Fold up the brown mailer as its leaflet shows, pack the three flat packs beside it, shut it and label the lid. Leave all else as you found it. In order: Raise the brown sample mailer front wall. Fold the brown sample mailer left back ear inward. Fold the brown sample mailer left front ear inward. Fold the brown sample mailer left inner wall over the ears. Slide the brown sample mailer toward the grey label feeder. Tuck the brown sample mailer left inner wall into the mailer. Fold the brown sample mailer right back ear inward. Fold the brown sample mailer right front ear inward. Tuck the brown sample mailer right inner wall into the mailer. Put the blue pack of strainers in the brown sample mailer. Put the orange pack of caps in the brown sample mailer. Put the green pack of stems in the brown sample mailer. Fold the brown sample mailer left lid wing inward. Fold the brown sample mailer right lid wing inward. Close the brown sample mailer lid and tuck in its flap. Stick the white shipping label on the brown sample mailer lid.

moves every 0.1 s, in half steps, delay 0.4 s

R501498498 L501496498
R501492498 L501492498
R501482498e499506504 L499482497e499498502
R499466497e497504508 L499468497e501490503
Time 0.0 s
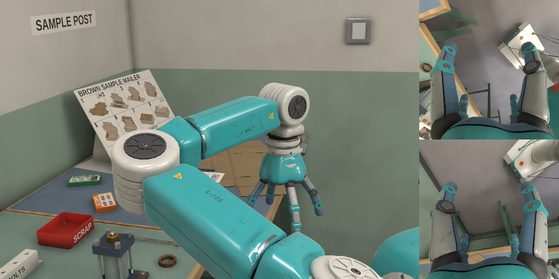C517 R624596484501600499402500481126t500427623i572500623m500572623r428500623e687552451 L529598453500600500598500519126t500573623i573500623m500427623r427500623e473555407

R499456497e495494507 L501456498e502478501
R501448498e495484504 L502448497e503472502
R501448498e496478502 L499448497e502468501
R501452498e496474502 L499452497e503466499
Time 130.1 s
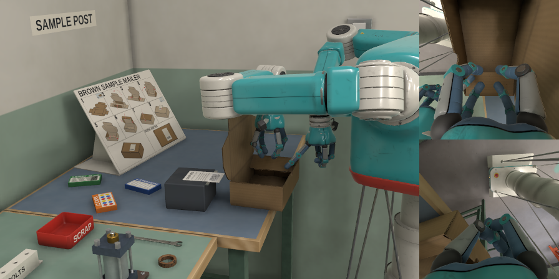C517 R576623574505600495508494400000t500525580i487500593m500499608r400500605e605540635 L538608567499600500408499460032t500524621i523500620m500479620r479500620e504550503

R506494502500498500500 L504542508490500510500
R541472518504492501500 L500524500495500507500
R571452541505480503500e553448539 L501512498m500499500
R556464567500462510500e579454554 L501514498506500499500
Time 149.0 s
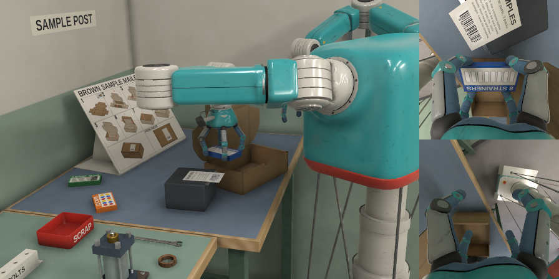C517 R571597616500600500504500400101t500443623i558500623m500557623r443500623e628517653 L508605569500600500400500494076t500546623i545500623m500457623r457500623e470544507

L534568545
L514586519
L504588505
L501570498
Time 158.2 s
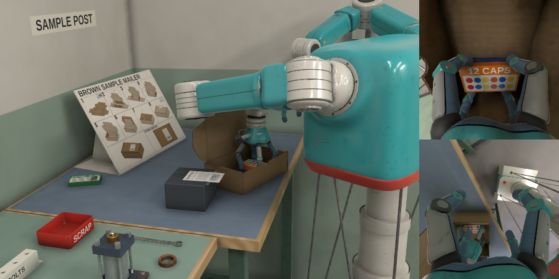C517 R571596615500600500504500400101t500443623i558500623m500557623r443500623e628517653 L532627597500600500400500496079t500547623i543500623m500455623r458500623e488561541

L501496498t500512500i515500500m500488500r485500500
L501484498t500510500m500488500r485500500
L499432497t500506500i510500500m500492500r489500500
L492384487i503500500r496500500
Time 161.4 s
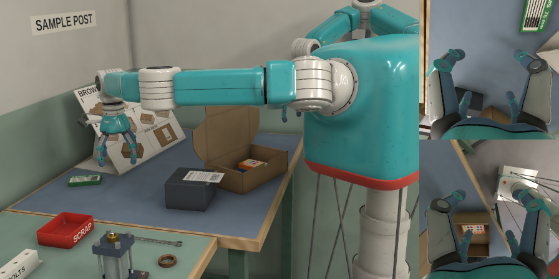C517 R571597616500600500504500400101t500443623i558500623m500557623r443500623e628517653 L431607570500600500422500562105t500559623i559500623m500441623r441500623e470546509

hold
L502498497 B500500499
R503498499500502500500 L501498496 B500500498
R504498501 L500498493 B500500496
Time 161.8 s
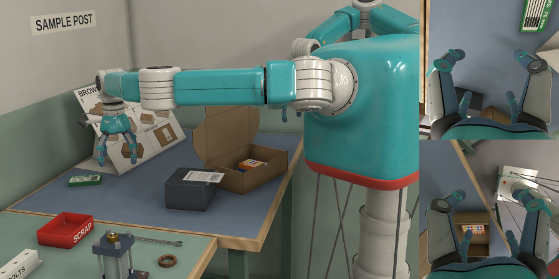C517 R571596616500600500504500400101t500443623i558500623m500557623r443500623e628517653 L431606570500600500422500562105t500559623i559500623m500441623r441500623e470546509

R506496502 L500496493 B501500493
R507496500500502500500 L502496494 B501500491
R507498500 L502496489500498500500 B501500490
R507498500 L501496481 B501499489
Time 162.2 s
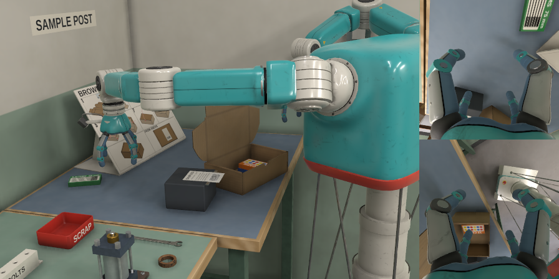C517 R571597616500600500504500400101t500443623i558500623m500557623r443500623e628517653 L432607570500600500422500563105t500559623i559500623m500441623r441500623e470546509

R507498500 L499496477500496500500 B501499488
R507498500500502500500 L497496476500496500500 B501498486
R506496502 L498496472500496500500 B501498486
R504496501 L498498467500494500500 B501497485
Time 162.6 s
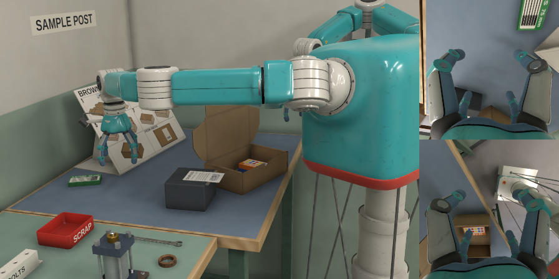C517 R573596617500600500500500400101t500443623i558500623m500557623r443500623e631517653 L432607572500600500423500563105t500559623i559500623m500441623r441500623e469546510

R504496501 L497498462500494500500 B502496484
R504498501 L497496462500494500500 B502496483
R506498502 L497498459500494500500 B502495484
R507498500 L496498453500494500500 B502494482
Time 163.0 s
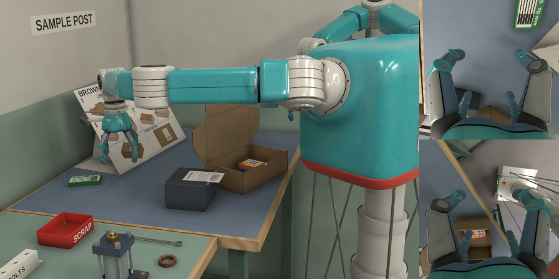C517 R577597619500600500496500400101t500443623i558500623m500557623r443500623e636517652 L432606574500600500424500564105t500559623i559500623m500441623r441500623e467545510

R507496500502502501500 L496496453500492500500 B502493482
R507498500 L495496451500492500500 B502493480
R506498502 L495496451500492500500 B502492479
R506498502 L495498451500492500500 B503491478
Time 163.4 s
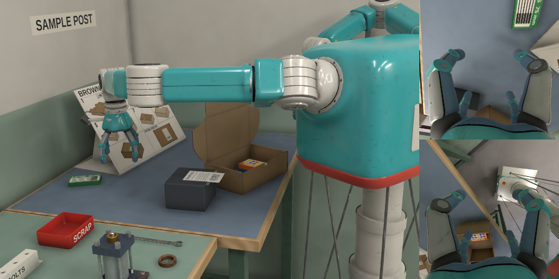C517 R581597621500600500490500400101t500443623i558500623m500557623r443500623e643517651 L432607575500600500424500565105t500559623i559500623m500441623r441500623e463544510

R507496500500502500500 L495498448500492500500 B503490477
R506498502 L494496445500492500500 B503489479
R504498501 L492496437500490500500 B503488478
R506496499 L494496438500490500500 B503487478
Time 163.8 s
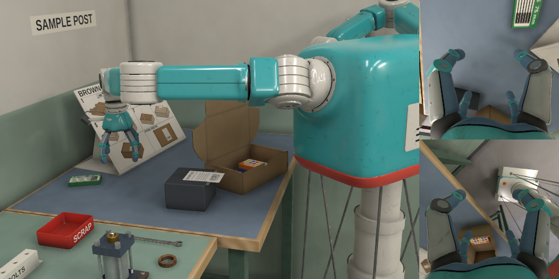C517 R587596623500600500483500401101t500443623i558500623m500557623r443500623e650517649 L432606575500600500424500565105t500559623i559500623m500441623r441500623e460542509

R506498499 L494498438500492500500 B503486478
R504498501 L493498439501492498500 B503485477
R504498501 L493498439500490500500 B503484477
R506498499 L492496437500490500500 B503483478
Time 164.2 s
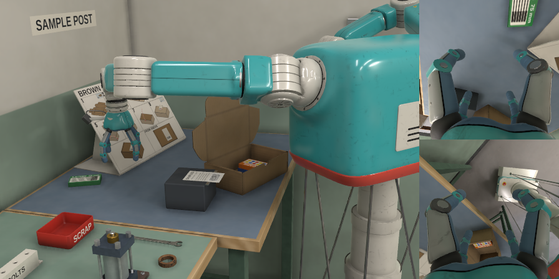C517 R594596625500600500475500403101t500443623i558500623m500557623r443500623e659517646 L433607577500600500425500566105t500559623i559500623m500441623r441500623e457539509

R506498499 L494496435500490500500 B502482478
R506496499 L492498437500490500500 B502481478
R506496499 L494498438500490500500 B502481475
R509498501 L495498443500492500500 B502479476
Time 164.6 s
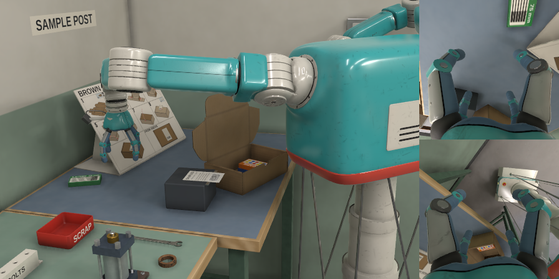C517 R600596627500600500468500405101t500443623i558500623m500557623r443500623e666517642 L432607578500600500425500566105t500559623i559500623m500441623r441500623e454535510

L491498443500492500500 B502479477
L493496439500492500500 B501478478
R500496500 L492496437500490500500 B501477481
R501496498 L492498437500490500500 B501476477
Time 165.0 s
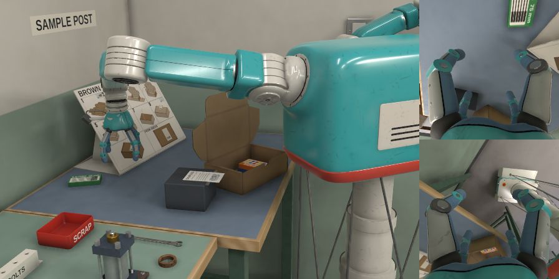C517 R607596627500600501461500408101t500443623i558500623m500557623r443500623e674517638 L433606577500600500425500566105t500559623i559500623m500441623r441500623e453530512

R506498499 L495498448500492500500 B501475479
R503500502 L493498447500492500500 B501475482
R500498500500498500500 L492498444500492500500 B501474482
L492496444500492500500 B500473484
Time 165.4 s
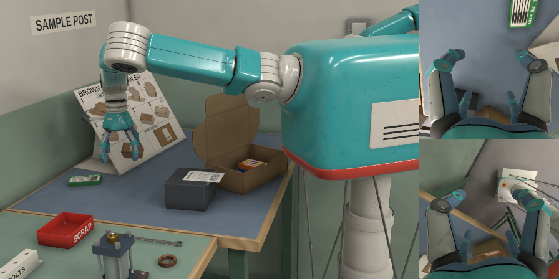C517 R611597628500600500456500410101t500443623i558500623m500557623r443500623e681517634 L432606577500600500424500566105t500559623i559500623m500441623r441500623e454523514

R501496498 L495496448500492500500 B500472485
R501496498 L495498451500492500500 B500472483
L497498459500494500500 B499471486
R499498502500498500500 L496498461500494500500 B499470487
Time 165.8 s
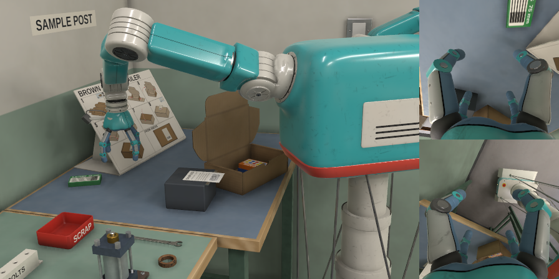C517 R618597629500600500450500413101t500443623i558500623m500557623r443500623e686517629 L432607578500600500425500566105t500559623i559500623m500441623r441500623e455517518

R501496496 L497498459500494500500 B499470484
R504496498500500500500 L497496469500496500500 B499469489
R499498502 L495498468500494500500 B499469491
R497498501500498500500 L497498466 B498468491
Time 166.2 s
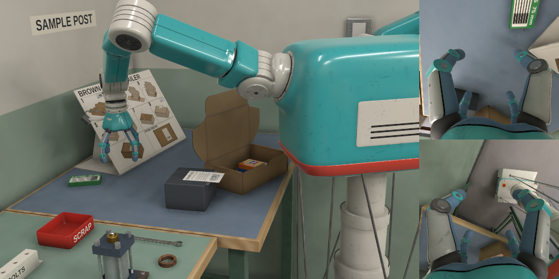C517 R621596629500600500447500415101t500443623i558500623m500557623r443500623e689517627 L432606576500600500424500565105t500559623i559500623m500441623r441500623e457512520

L499498470500496500500 B498468493
R499496497 L499496477500496500500 B498468492
L499498487 B498467495
R497498501500498500500 L497498486500498500500 B497467496
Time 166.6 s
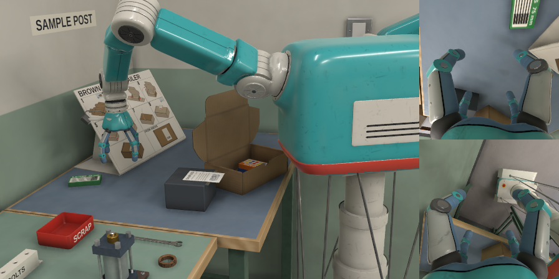C517 R624596629500600500444500417101t500443623i558500623m500557623r443500623e693517623 L432606576500600500424500565105t500559623i559500623m500441623r441500623e458509523

R497496498 L499498484
R498496496 L500496486
L501498496
hold
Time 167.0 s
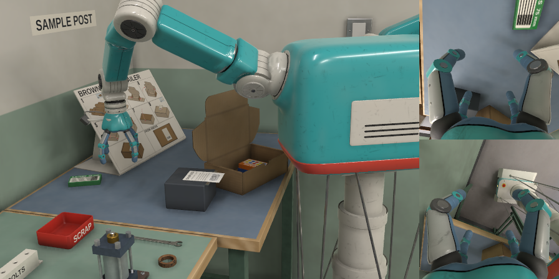C517 R626596630500600500443500418101t500443623i558500623m500557623r443500623e694517623 L432606574500600500423500564105t500559623i559500623m500441623r441500623e459507524

hold
R498498499 L501498496500498500500
hold
L501498496
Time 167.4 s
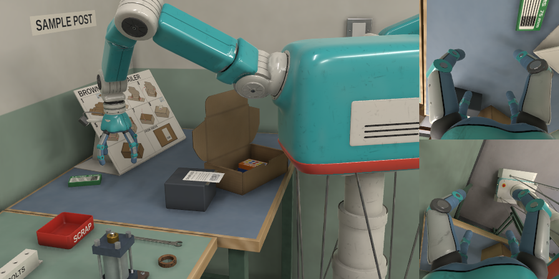C517 R625596629500600500444500417101t500443623i558500623m500557623r443500623e693517623 L432606572500600500423499563105t500559623i559500623m500441623r441500623e460506523

L499498497
hold
B500500500
L475502515
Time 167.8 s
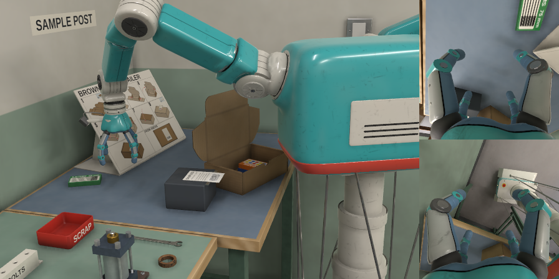C517 R625596629500600500444500417101t500443623i558500623m500557623r443500623e693517623 L432606572500600500422500563105t500559623i559500623m500441623r441500623e460506524

L436508544
R501498498 L412510565
L408510563
L410514560
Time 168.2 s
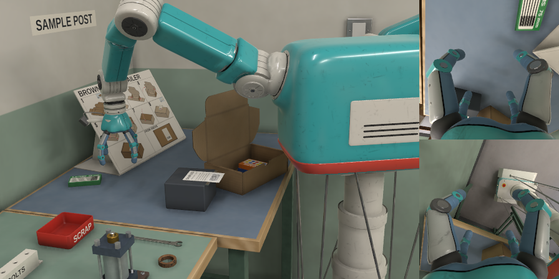C517 R625596629500600500443500418101t500443623i558500623m500557623r443500623e693517623 L432606572500600500422500563105t500559623i559500623m500441623r441500623e460506524

R497498501 L413522557500498500500
R497498501 L435540542
L464562521
L485552504
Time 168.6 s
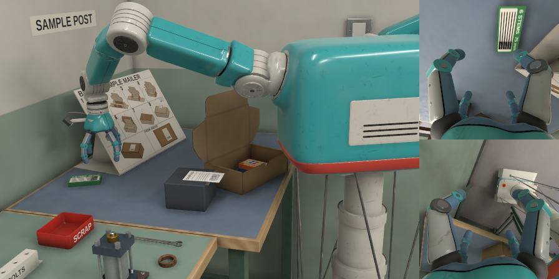C517 R625596630500600500444500417101t500443623i558500623m500557623r443500623e693517623 L415609584500600500422500563105t500559623i559500623m500441623r441500623e452517534

L497522498
hold
hold
hold
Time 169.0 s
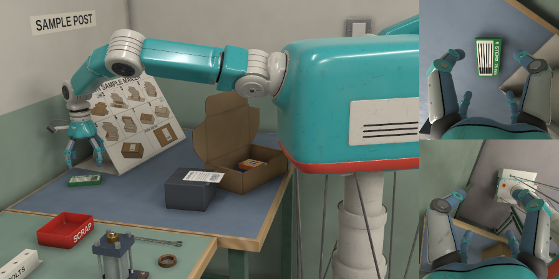C517 R625597630500600500444500417101t500443623i558500623m500557623r443500623e693518623 L402618593501600500422501562105t500559623i559500623m500441623r441500623e447533547

L500498500
L498502499t500495500i494500500m500505500r504500500
L495520497
L492538494500502500500r504500500
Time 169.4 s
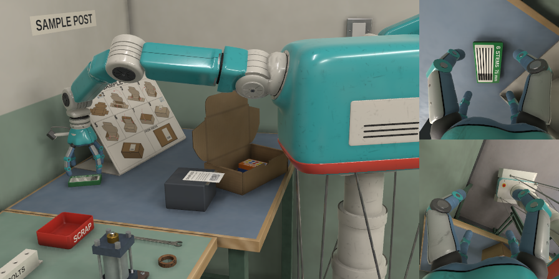C517 R625596630500600500444500417101t500443623i558500623m500557623r443500623e693517622 L401622593500600500422500562105t500559623i559500623m500441623r441500623e447535548

L495542497t500498500i494500500m500505500r505500500
L498534499i494500500m500505500r505500500
L501518498t500498500m500505500r505500500
L499506497t500497500i495500500m500505500r505500500
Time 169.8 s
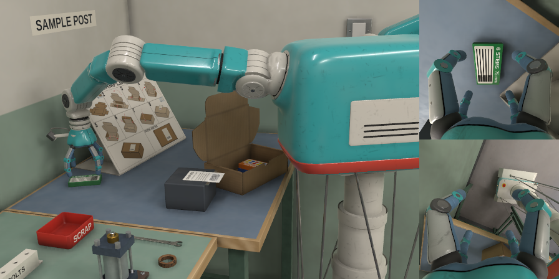C517 R625597630500600500443500417101t500443623i558500623m500557623r443500623e693517622 L401624593500600500422500562099t500556623i555500623m500444623r444500623e447536549

Lt500496500i494500500m500505500r505500500
Lt500496500m500505500r505500500
Lt500496500i495500500m500505500r505500500
Li495500500m500505500r501500500
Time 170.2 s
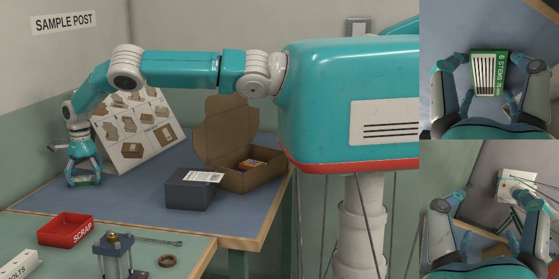C517 R625597630500600500444500417101t500443623i558500623m500557623r443500623e693518622 L400631593500600500422500563091t500554623i549500623m500449623r449500623e447541551

Lt500498500r504500500
Lt500494500i489500499m500511499r512500499
Lt500489499i483500497m500517497r519500497
L500486500t500488499i482500497m500517497r519500497
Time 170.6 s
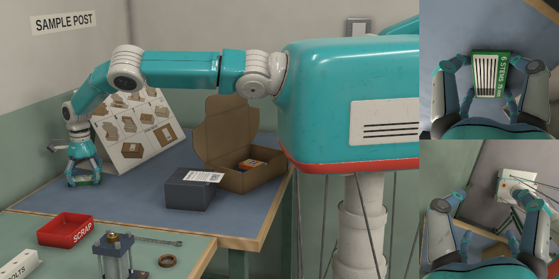C517 R625597630500600500443500417101t500443623i558500623m500557623r443500623e693518622 L400631593500600500422500563083t500550623i545500623m500453623r453500623e447541551

L501440498
L506398495i484500497
L529392479500498500500
L554414460500496500500
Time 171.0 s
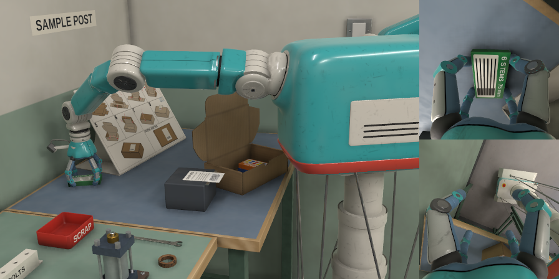C517 R625597630500600500443500417101t500443623i558500623m500557623r443500623e693518622 L400631593500600500422500563080t500549623i543500623m500455623r454500623e447541551

L577446444500494500500
L594474434501492498500
L603486428501492498500e542430432
L603488428498492499500
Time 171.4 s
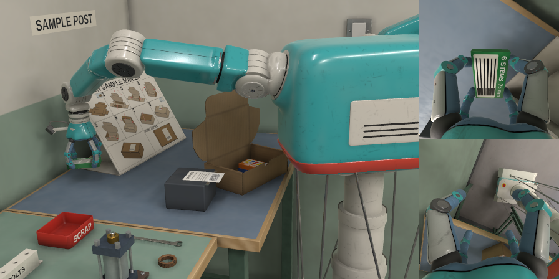C517 R625597630500600500444500417101t500443623i558500623m500557623r443500623e693517622 L403615591500600500422500563077t500547623i542500623m500457623r455500623e448529544

L604488430498492499500
L595490436499494497500
L558492462
L519496486
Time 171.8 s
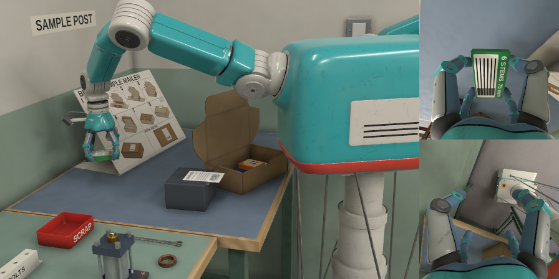C517 R625597630500600500443500418101t500443623i558500623m500557623r443500623e693518622 L421607577499600500419499558077t500547623i542500623m500457623r455500623e456511529

hold
L499500502500500500500
L500498500
hold
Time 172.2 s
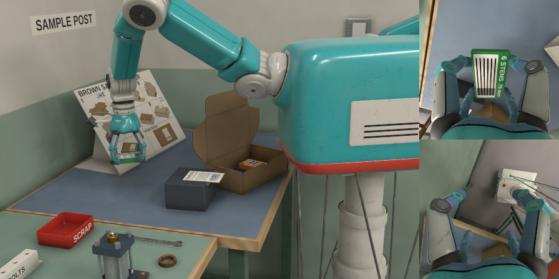C517 R625596629500600500443500417101t500443623i558500623m500557623r443500623e693518622 L439605565500600500416500554077t500547623i542500623m500457623r455500623e465500520

hold
hold
L498498499
hold
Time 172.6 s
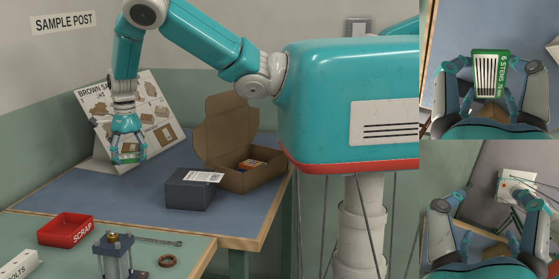C517 R625597630500600500444500417101t500443623i558500623m500557623r443500623e693518622 L440605565500600500416500554077t500547623i542500623m500457623r455500623e465500520

hold
hold
hold
L502498501i484501497m499515498r517501498 B500500501
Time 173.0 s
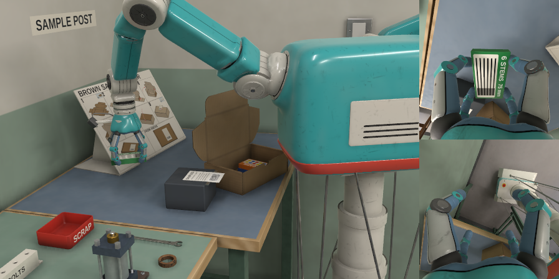C517 R625597630500600500443500417101t500443623i558500623m500557623r443500623e693518622 L440605565500600500416500554077t500547623i542500623m500457623r455500623e465500520

R498498499 L501498506i484501497m499515498r517501498 B499500503
R497498501500498500500 L500498507i484501497m499515498r517501498 B499500506
R493498500 L499498504i484501497m499515498r517501497 B499500509
R493496500500498500500 L502496508500502500500i484501497m499515498r517501497 B498500511
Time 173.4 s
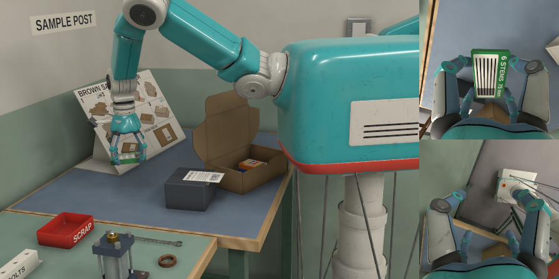C517 R625597630500600500443500418101t500443623i558500623m500557623r443500623e693518622 L440605565500600500416500554077t500547623i542500623m500457623r455500623e465500520

R494496498 L503496514i484501497m499515498r517501497 B498500513
R494496498500498500500 L501498520500504500500i484501497m499515498r517501497 B498501514
R493498500 L501498527500506500500i484501497m498515498r517501498 B498501516
R491498499500498500500 L502498533i484501497m498515498r517501498 B497502518
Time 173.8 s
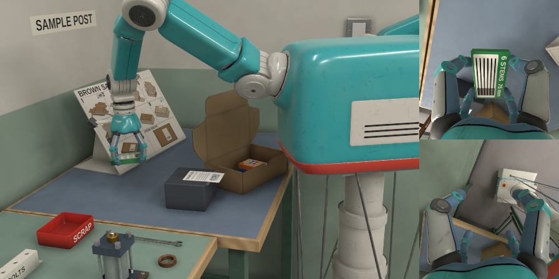C517 R623597630500600500445500416101t500443623i558500623m500557623r443500623e692518624 L440605564500600500416500554077t500547623i542500623m500457623r455500623e465501519

R493498500 L503498534500504500500i484501497m498515498r517502498 B497502519
R494496498 L503498538500506500500i484502497m498515498r517502497 B496503520
R494498498500498500500 L502498543500508500500i484502497m498515498r517502497 B496504521
R494498498 L503496546500508500500i484502497m498515498r517502497 B496504524
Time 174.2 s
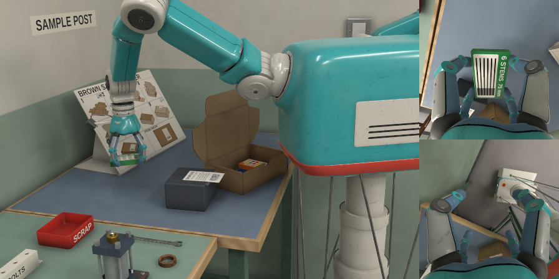C517 R619597630500600500450500414101t500443623i558500623m500557623r443500623e687518627 L439605562500600500415500553077t500547623i542500623m500457623r455500623e465502514

R491498499 L503496546500508500500i484502497m498515498r517502497 B496505525
R491498499502498501500 L502498547502508501500i484502497m498515498r517502498 B496506526
R494498498 L502498550502508501500i484502497m498515498r517502498 B496507528
R494496498 L504498551501508498500i484502497m498515498r517502498 B496507529
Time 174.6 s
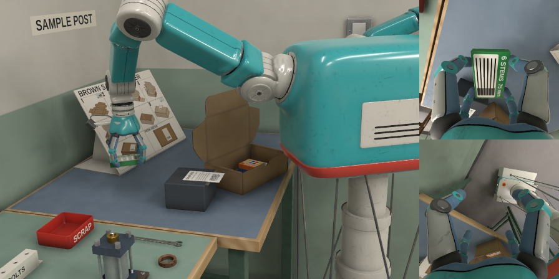C517 R613597630500600500455500410101t500443623i558500623m500557623r443500623e682518631 L439605561500600500415500552077t500547623i542500623m500457623r455500623e463506510

R494496498 L504498551501508498500i484502497m498515498r517502497 B496508530
R493498495500498500500 L504498551500508500500i484502497m498515498r517502497 B496509531
R495498497 L503496553500508500500i484502497m498515498r517502497 B496510532
R494498498 L503496553500508500500i484502497m498515498r517502497 B497510532
